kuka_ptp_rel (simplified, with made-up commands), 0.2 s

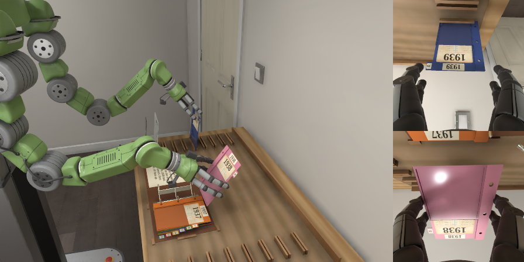R joints 10 -21 44 86 30 -60 -90, 627 -251 148, 85 3 -52, -4 100 -2, 121, tips 19 -69 147, 18 69 147, -18 68 147, -18 -68 147. L joints 0 7 27 97 141 112 56, 637 208 205, 62 4 -78, -6 100 0, 126, tips 18 75 146, 18 -75 146, -18 -75 146, -18 75 146. Torso joints 792. Base. Camera 427 -989 719, 16 87 -46, 98 -19 -1

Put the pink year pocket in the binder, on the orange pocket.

R: PTP_REL {A1 -0.12, A2 -0.83, A3 2.04, A4 0.14, A5 -0.07, A6 -5.52, A7 3.00}
R: GRIP(106.1)
L: GRIP(125.6)
